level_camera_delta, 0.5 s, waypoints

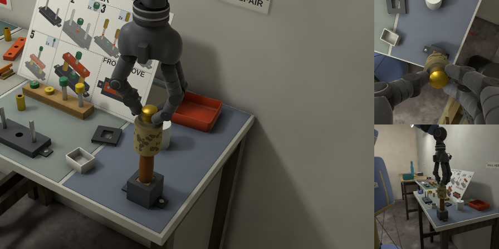R -26 520 717, 1 100 0, 98 -2 -22, 21, tips 0 -22 176, 15 22 178, -15 21 178. Base. Camera 756, 5 61 79, 100 -9 0

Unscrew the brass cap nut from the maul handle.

R501499500501553501510t500495501i500506500m500506500
